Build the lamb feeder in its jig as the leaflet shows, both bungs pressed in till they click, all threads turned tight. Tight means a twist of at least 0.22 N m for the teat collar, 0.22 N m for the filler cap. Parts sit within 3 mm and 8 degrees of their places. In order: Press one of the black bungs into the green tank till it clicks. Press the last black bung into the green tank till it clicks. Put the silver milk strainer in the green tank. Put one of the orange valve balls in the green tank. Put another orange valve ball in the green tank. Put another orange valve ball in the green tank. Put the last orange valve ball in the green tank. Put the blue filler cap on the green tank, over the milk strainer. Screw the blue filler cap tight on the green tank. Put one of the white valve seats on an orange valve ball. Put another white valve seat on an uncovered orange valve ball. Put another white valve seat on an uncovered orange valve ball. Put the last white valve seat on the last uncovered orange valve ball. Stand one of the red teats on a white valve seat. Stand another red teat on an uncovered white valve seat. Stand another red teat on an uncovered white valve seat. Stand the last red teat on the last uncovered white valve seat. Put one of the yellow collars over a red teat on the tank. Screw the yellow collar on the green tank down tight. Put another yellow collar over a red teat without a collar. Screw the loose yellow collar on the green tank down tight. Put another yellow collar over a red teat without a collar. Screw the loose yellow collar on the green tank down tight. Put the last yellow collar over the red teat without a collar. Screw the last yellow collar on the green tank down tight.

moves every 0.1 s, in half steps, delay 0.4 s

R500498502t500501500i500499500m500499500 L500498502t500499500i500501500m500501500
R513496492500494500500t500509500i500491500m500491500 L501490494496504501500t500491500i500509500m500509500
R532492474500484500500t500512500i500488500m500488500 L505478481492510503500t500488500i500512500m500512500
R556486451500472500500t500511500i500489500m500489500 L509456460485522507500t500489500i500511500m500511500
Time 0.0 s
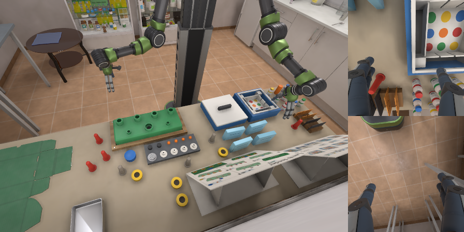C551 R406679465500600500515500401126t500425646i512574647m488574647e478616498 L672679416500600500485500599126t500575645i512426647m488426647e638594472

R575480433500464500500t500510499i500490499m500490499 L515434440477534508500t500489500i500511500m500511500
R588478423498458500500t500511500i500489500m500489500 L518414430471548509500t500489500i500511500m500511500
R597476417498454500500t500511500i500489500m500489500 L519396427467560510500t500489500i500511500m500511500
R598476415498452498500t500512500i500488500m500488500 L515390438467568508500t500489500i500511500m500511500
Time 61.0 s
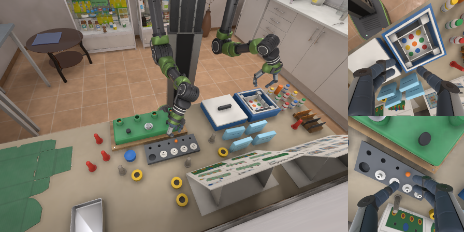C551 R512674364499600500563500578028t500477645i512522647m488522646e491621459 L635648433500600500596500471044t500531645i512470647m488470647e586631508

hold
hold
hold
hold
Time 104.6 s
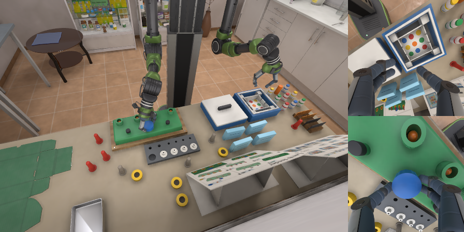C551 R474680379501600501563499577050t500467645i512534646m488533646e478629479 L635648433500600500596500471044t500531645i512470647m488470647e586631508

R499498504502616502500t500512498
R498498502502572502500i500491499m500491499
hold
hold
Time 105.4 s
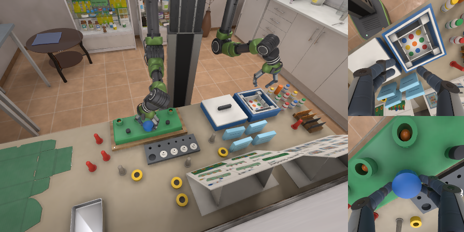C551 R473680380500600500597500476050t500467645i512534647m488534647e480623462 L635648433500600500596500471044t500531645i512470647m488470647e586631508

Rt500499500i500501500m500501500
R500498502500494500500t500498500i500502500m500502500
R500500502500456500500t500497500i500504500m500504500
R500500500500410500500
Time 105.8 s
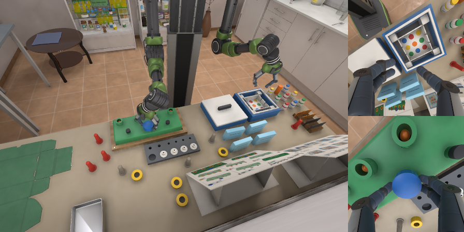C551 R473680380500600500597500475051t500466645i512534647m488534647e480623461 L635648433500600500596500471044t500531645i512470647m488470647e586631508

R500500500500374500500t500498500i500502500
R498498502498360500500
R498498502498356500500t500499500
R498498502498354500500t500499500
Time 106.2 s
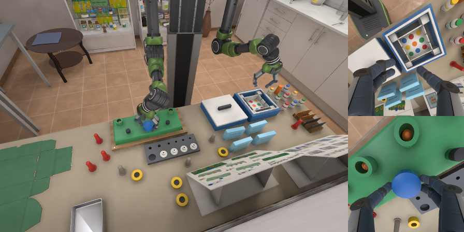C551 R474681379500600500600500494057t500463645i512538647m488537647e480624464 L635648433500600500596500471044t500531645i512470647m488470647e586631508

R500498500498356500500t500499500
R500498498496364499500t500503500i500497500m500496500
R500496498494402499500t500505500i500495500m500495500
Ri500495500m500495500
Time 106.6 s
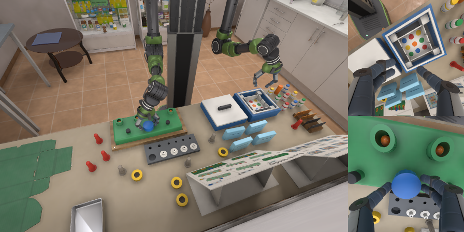C551 R474681380500600502573499568059t500462645i512538647m488538647e478628477 L635648433500600500596500471044t500531645i512470647m488470647e586631508

Rt500502500i500498500m500498500
R498498500500502500500t500509498i500493498m500493498
R498500502500540500500t500516496i500486497m500486497
R498500502502584500500t500519495i500484497m500484497
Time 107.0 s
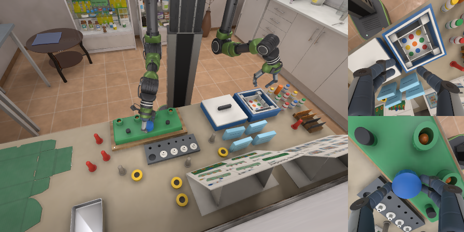C551 R474680379500600500521500598053t500465645i512536647m488535647e476629483 L635648433500600500596500471044t500531645i512470647m488470647e586631508

R498500502500620500500i500484497m500484497
R496500503500638500500t500516496i500486497m500486497
R498500502498642502500t500514497i500488498m500488498
R498500502498644502500t500513497i500489498m500489498
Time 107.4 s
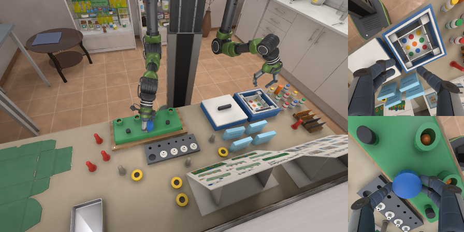C551 R474681379500600501536500593050t500467645i512534646m488534646e477629482 L635648433500600500596500471044t500531645i512470647m488470647e586631508

R498500502500644502500t500512497
R499500504500640502500t500510498i500492499m500492499
R498498502502604502500t500504500i500497500m500497500
R498496502502562502500t500499500i500501500m500501500
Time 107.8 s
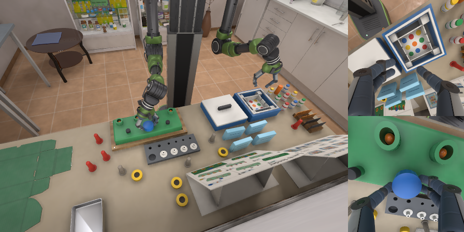C551 R473681380501600500592500540050t500467645i512534646m488533646e479627473 L635648433500600500596500471044t500531645i512470647m488470647e586631508

R500496502502526500500t500498500i500502500m500502500
R500496502500506498500t500497500i500503500m500503500
R500498502500474498500i500503500m500503500
R500498502500440500500t500498500i500502500m500502500
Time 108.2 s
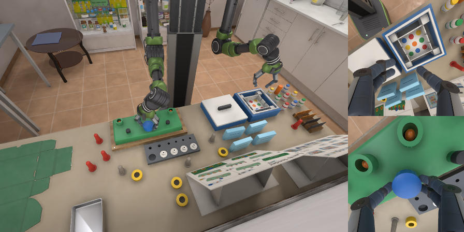C551 R473681380499600500597501478052t500466645i512535646m488534647e480623462 L635648433500600500596500471044t500531645i512470647m488470647e586631508

R500500502500416500500t500498500
R500498500500404500500
R498498500500400500500
R498498500498404500500t500503500i500497500m500497500
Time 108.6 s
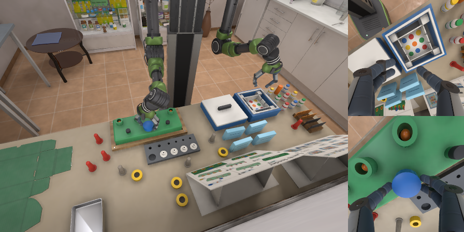C551 R473680380500600500599500486057t500463645i512538646m488537647e480624463 L635648433500600500596500471044t500531645i512470647m488470647e586631508

R498500502498432500500t500505500i500495500m500495500
Rm500495500
Rt500500501i500499500m500499500
R498498502500500500500t500507499i500494499m500494499
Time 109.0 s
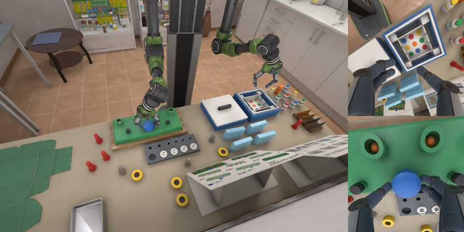C551 R474680379500600501592499540058t500462645i512538646m488537647e479627472 L635648433500600500596500471044t500531645i512470647m488470647e586631508

R498500502500520500500t500516496i500487498m500487497
R498500502500538500500t500522494i500483497m500483497
R498500502500536500500t500518495i500485497m500485497
R498500502500524500500t500517496i500485497m500485497
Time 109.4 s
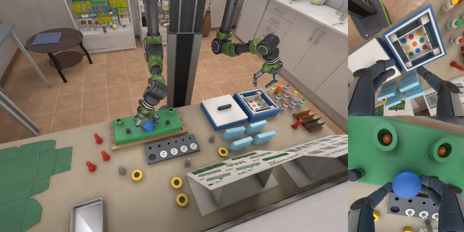C551 R474680379500600500584500554053t500465645i512536646m488534647e479628475 L635648433500600500596500471044t500531645i512470647m488470647e586631508

Rt500515497i500486498m500486498
Rt500514497i500487498m500487498
Rt500513497i500488498m500488498
Rt500512498i500489498
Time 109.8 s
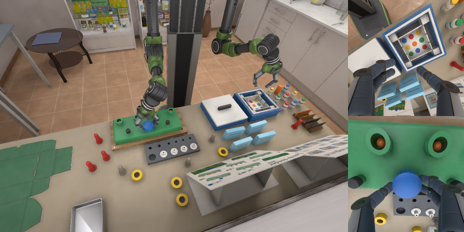C551 R473681379500600500592500539049t500468645i512534646m488534646e479627472 L635648433500600500596500471044t500531645i512470647m488470647e586631508

Rm500489498
R500500502498504500500t500511498
R498500502498530500500
R498500502500562500500i500490499
R499500504500588500500
R499500504500594502500
R499500504500572502500
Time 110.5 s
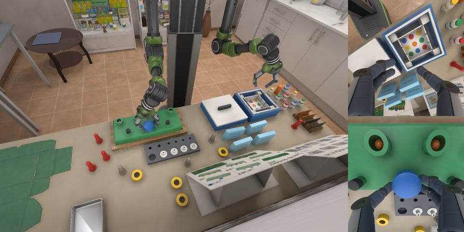C551 R473681379500600500593500536050t500467645i512534646m488533646e479627471 L635648433500600500596500471044t500531645i512470647m488470647e586631508

R498500502502542502500
hold
hold
hold
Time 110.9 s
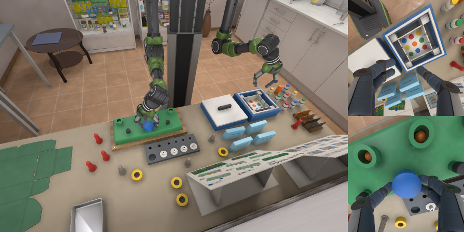C551 R473681380500600499600500492050t500467645i512534646m488533646e480624464 L635648433500600500596500471044t500531645i512470647m488470647e586631508

hold
hold
hold
hold
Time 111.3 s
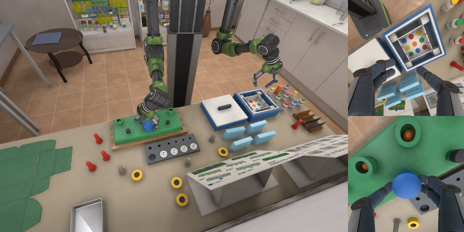C551 R473681380500600500598500481050t500467645i512534646m488534646e480623462 L635648433500600500596500471044t500531645i512470647m488470647e586631508

hold
hold
hold
hold
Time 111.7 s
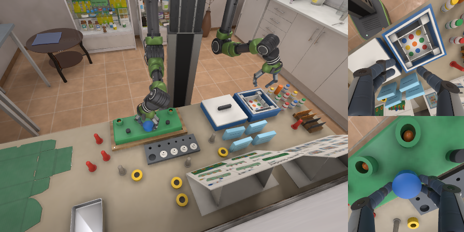C551 R473681380500600501598500482050t500467645i512534646m488534646e480623462 L635648433500600500596500471044t500531645i512470647m488470647e586631508

R500498500498508500500t500508499i500494499m500493499
Rt500502500i500499500m500498500
Rt500499500i500501500m500501500
R500498500500506500500t500498500i500502500m500502500
